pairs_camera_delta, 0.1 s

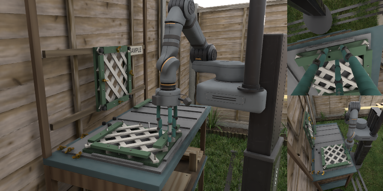R 102 167 1023, 2 97 23, 10 22 -97, 49. Base. Camera 476, -1 -97 -22

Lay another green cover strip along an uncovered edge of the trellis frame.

position x=+1 y=+7 z=+2 grip=-9 | base forward=+0 left=+0 turn_left=+0.0
